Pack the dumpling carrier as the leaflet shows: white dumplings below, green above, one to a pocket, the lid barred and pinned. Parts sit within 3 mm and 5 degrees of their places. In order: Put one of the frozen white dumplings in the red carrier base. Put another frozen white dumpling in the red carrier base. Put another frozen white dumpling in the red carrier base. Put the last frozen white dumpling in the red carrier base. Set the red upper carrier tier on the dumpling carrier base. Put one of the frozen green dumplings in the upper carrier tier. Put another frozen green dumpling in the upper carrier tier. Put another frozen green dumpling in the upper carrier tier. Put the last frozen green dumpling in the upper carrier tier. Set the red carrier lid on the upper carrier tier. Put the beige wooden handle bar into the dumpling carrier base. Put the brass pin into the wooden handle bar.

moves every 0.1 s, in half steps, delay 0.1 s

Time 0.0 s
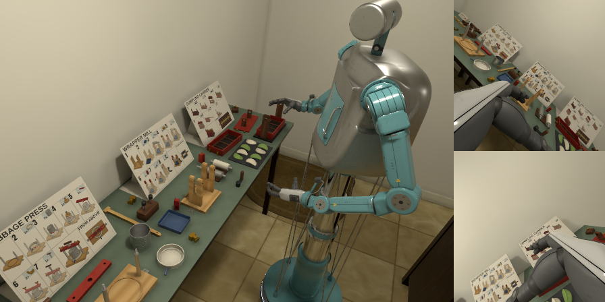C534 R587716671417516446445497583096t515488623i521606624m504606625e678655657 L576732528488518598597479516096t515512623i521394624m504394625e655680454

hold
Rm500498500
Ri498500500m500481499
Ri496500500m500456485
Ri495500500m501444462
Ri496500500m502457456
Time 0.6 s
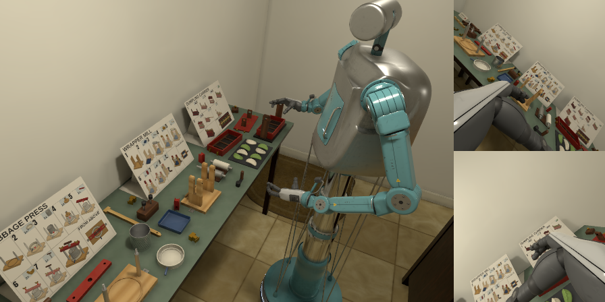C534 R587716671417516446445497583081t515488623i518606624m504563611e678655657 L576732528488518598597479516096t515512623i521394624m504394625e655680454

Rm502480467
hold
Rm501498493
Ri500497501m500500495
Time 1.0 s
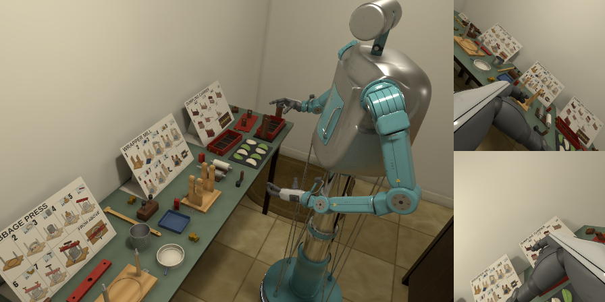C534 R587716671417516446445497583072t515488623i516605624m506544579e678655657 L576732528488518598597479516096t515512623i521394624m504394625e655680454

R496496500503502495500t500506501i500489501 L495492493498500499500
R487492500510504485500t500511501i500484501 L484478483496498500500
R479484498518506473500t500512501i500486500 L468462466488498501500
R472476497523508462500t500513500i500488500 L455446451482498500500
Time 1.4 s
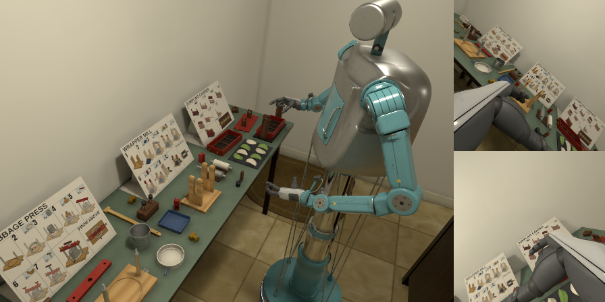C534 R585715671418524449447497584057t515495624i516592625m506544574e679653657 L573729526487521597596480517096t515512623i521394624m504394625e655679451

R471470495527510455500t500513500i500488500 L448436443480496499500
R475466492527508451500t500513500i500494500 L448434443478496500500
R481466493526508448500t500511500i500495500e528558422 L448434443476496499500
R485464495527510446500t500505500i500494500e497566438 L447430440473494500500
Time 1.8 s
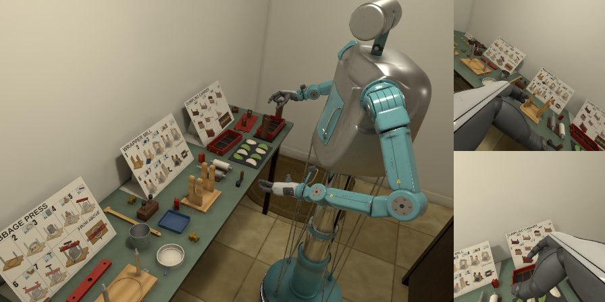C534 R579709670432563463451498587035t515512624i516580625m506544574e689656646 L561714512485538591596483523096t515512623i521394624m504394625e641666429

R486464497529512443500t500499500i500499500 L444428438471494499500
R487462498528512440500t500502500i500499500 L439426438470494498500
R489462499525512441500t500509499i500491499m500500499 L439426438468494497500
R492464498523512445500t500501500i499500500m500499500 L441428439467494499500
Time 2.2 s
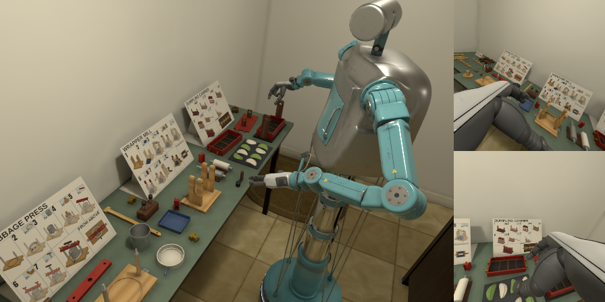C534 R578702670461591483459499591030t515515624i516576625m506544574e680664647 L549700498481557580594488531096t515512623i521394624m504394625e624645415

R496466498521510450500t500501500m500500501 L441428439470494498500
R501472498515508461500t500497500m500500501 L442426437470494498500
R501480498509506473500t500499500i500502500 L442426437470494496500
R503490499503502486500 L442428437470494496500
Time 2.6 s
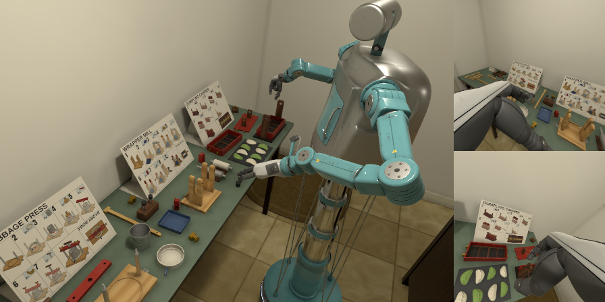C534 R578696670486599495464499593029t515516624i515577625m506543575e667662657 L538686486479572566593494537096t515512623i521394624m504394625e617631411

L443430440473496496500
L446432442477496497500
R500502500 L452438449481496497500
L462454461486498497500
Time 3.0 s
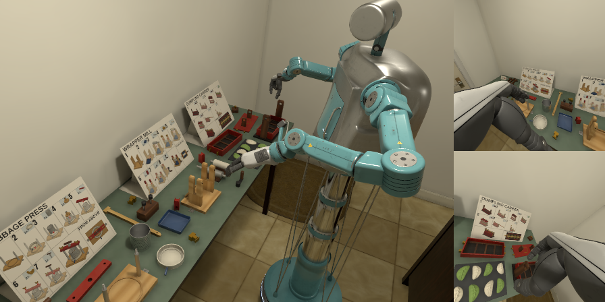C534 R578695670490599496464500593030t515516624i515578625m506543575e664661660 L526672473479584550591499541096t515512623i521394624m504394625e614624411

L475470474492500498500
L488486487
hold
hold
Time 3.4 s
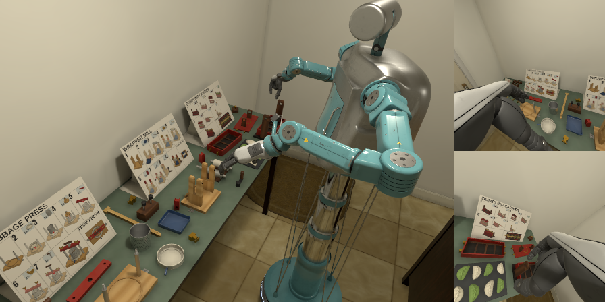C534 R578695670490599496464500593030t515516624i515578625m506543575e664661660 L521667468480587546591500541096t515512623i521394624m504394625e612624411

hold
B502501501
B509505503
B521510507
B533516511
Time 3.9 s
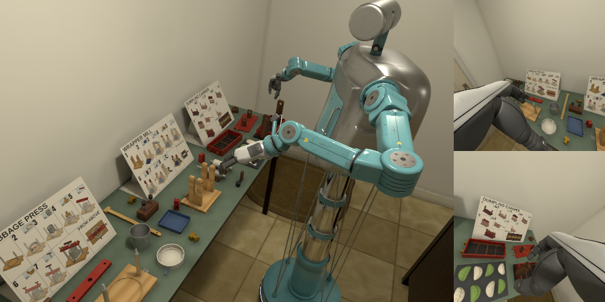C534 R574695668490599495463500593030t515516624i515578625m506543575e658661658 L519666466479586546591500542096t515512623i521394624m504394625e609624409

B542521514
B549525517
B553527518
B554528519
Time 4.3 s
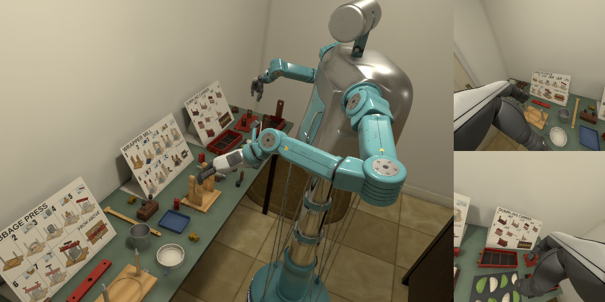C534 R549696657490599495459500591030t515516624i515578625m506543575e639661653 L503667453477586545589500546096t515512623i521394624m504394625e599624402

B552527518
B547524516
B540520514
B530515511
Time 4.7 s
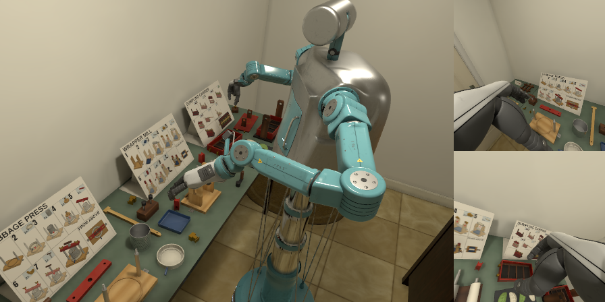C534 R519695643491599495454500589030t515516624i515578625m506543575e609661643 L484667436475586544586499550096t515512623i521394624m504394625e582624390

B519509507
B507504503
hold
hold
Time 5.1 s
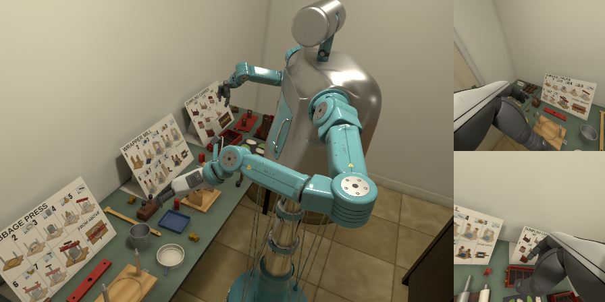C534 R511695638491599495453500588030t515516624i515578625m506543575e597661638 L479667430474586543586500552096t515512623i521394624m504394625e576624385

hold
hold
hold
hold
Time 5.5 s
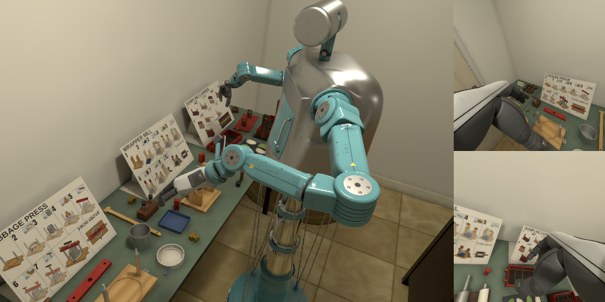C534 R511695638491599495453500588030t515516624i515578625m506543575e597661638 L479667430474586543586500552096t515512623i521394624m504394625e577624385

hold
hold
R500504500e501514494 L500506500
R498514499e499534484 L498514499e500516500
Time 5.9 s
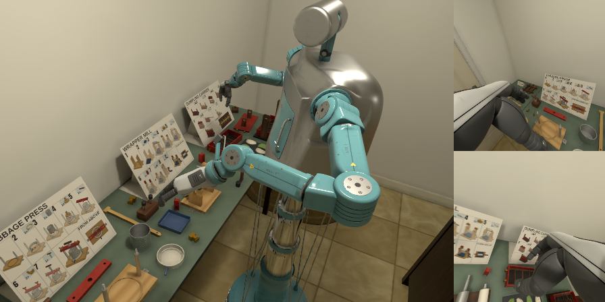C534 R511696638491599495453500588030t515516624i515578625m506543575e597662638 L480667431474586543586500552096t515512623i521394624m504394625e577625385

R500524500e499548479 L500524500e500526500
R500532500e500556478 L500532500e500534500
R500540500e498562477 L500540500e500540500
R500548500e500564478 L500548500e500546500
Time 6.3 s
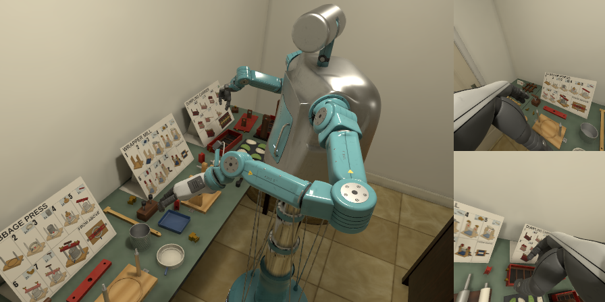C534 R511703638491599494453500588030t515516624i515578625m506543575e597673633 L480674430474586543586500552096t515512623i521394624m504394625e577632385

R500552500e500564478 L500552500e500548500
R500546500e498560481 L500548500e500544500
R500544500e499556484 L500544500e500542500
R500540500e497552487 L500540500e500540500
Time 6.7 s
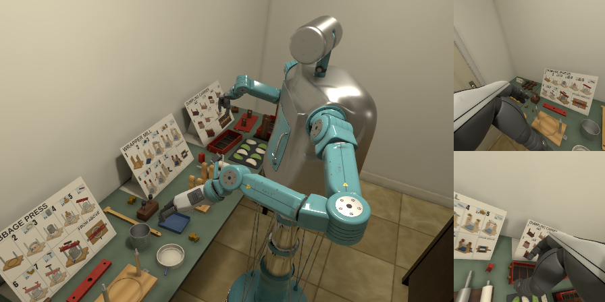C534 R511713638491599495453500588030t515516624i515578625m506543575e597686629 L479684430474586543586500552096t515512623i521394624m504394625e577641385

R500542500e496550489 L500540500e500540500
R500542500e497552487 L500542500e500542500
R500542500e496552489 L500542500e500540500
R500542500e496552489 L500542500e498540499
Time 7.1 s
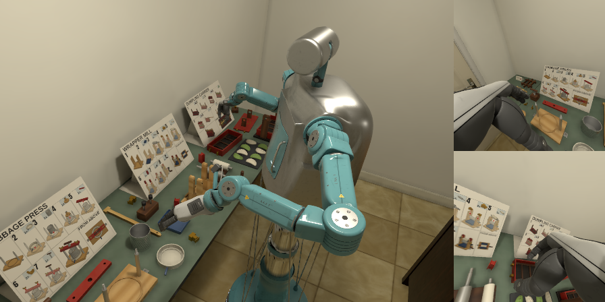C534 R511722638491599495453500588030t515516624i515578625m506543575e597697627 L479693431474586543586500552096t515512623i521394624m504394625e577650385

R500544500e497552487 L500544500e498542499
R500542500e496550489 L500544500e498540499
R500544500e496550489 L500544500e498540499
R500542500e496550489 L500540500e498538499
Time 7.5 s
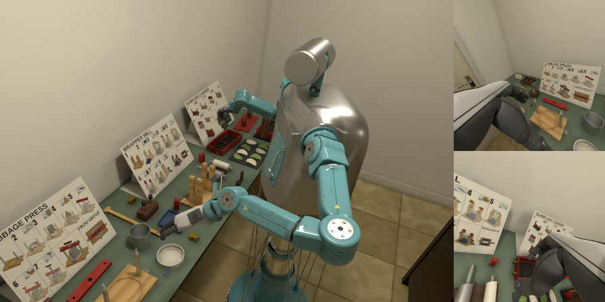C534 R511731638491599495453500588030t515516624i515578625m506543575e596708624 L479703430474586543586500552096t515512623i521394624m504394625e576659385

R500542500e496550489 L500542500e498538499
R500542500e496552489 L500542500e498538499
R500544500e495554488 L500544500e498538499
R500544500e496554487 L500546500e498538499
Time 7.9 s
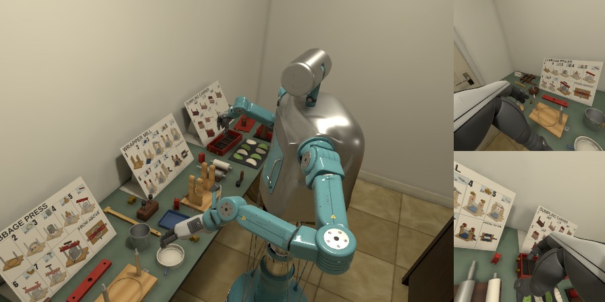C534 R511740638491599494453500588030t515516624i515578625m506543575e596719622 L479712431474586543586500552096t515512623i521394624m504394625e576667385

R500544500e496552487 L500546500e498536499
R500544500e496552487 L500542500e498534499
R500546500e495554484 L500544500e496534498
R500544500e493554483 L500544500e496532498
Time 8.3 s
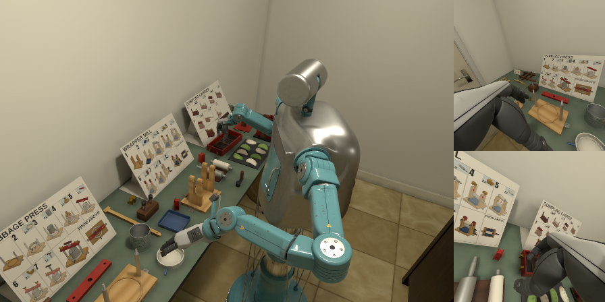C534 R511750638491599495453500588030t515516624i515578625m506543575e595731619 L479721431474586543586500552096t515512623i521394624m504394625e576674384

R500540500e493554483 L500542500e496528498
R500536500e490552484 L500536500e496524498
R500528500e487548485 L500528500e498518499
R500516500e487536485 L500516500
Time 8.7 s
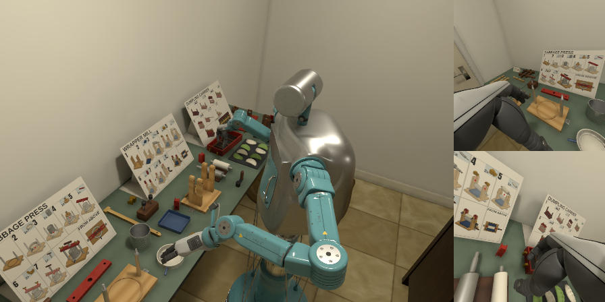C534 R511757638491599495453500588030t515516624i515578625m506543575e593742615 L479729431474586543586500552096t515512623i521394624m504394625e575679384

R500508500e492520485 L500506500
Re496506489
hold
hold
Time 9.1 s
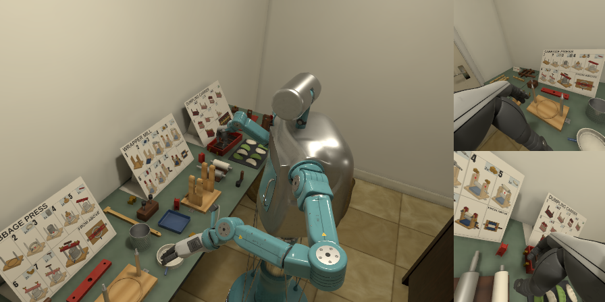C534 R511758638491599495453500588030t515516624i515578625m506543575e592745613 L479729431474586543586500552096t515512623i521394624m504394625e575680384

L500502500
R499500502
R504492513
R509486531
R513484560501504498500
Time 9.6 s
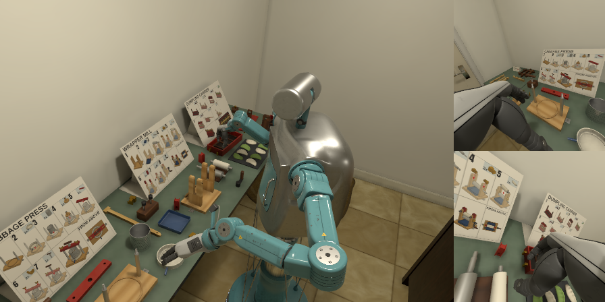C534 R512757641491599495453500588030t515516624i515578625m506543575e592744615 L479730430474586543586500552096t515512623i521394624m504394625e575680384

R514484583503508495500
R517488596506518487500
R524496599508530479500
R533506599509540473500e470472547
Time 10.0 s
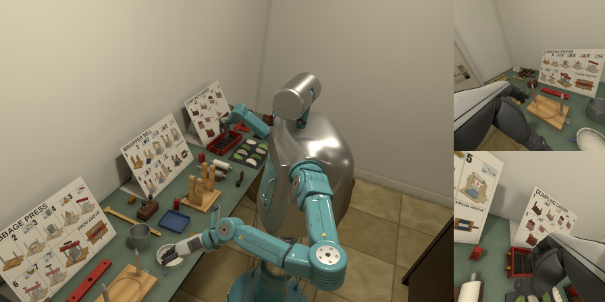C534 R515754658497600498462501592030t515516624i515578625m506543575e590741620 L480730431474586543586500552096t515512623i521394624m504394625e575680384

R542514595509546469500
R555526583508548466500
R564534572504550464500
R574542557501550462500
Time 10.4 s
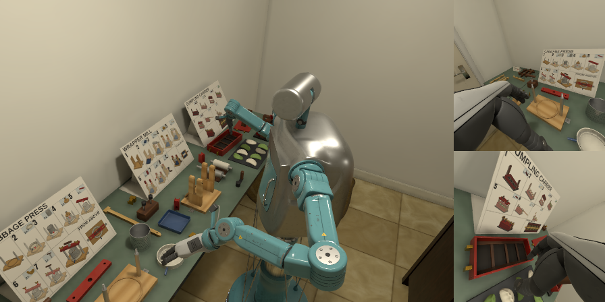C534 R528759678523597499499502600030t515516624i515578625m506543575e583735630 L479730431474586543586500552096t515512623i521394624m504394625e575680384

R580548542498550463500
R582550528496548467500e470516485
R580550515495544470500e453536459
R580554500489540472500e454536453
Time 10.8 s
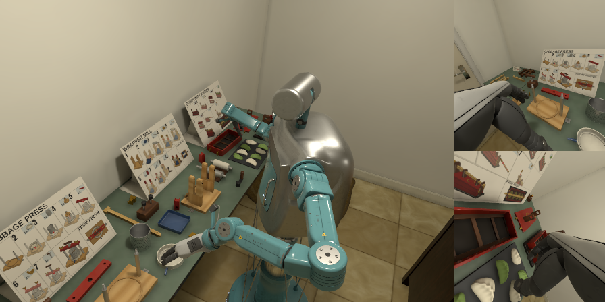C534 R544768685541590486531501595030t515516624i515578625m506543575e579735630 L480730431474586543586500552096t515512623i521394624m504394625e575680384

R585556491489538472500e467524463
R586558485491532478500e482524464
R582556479492522485500e495530457
R568546476496512491500e504530453
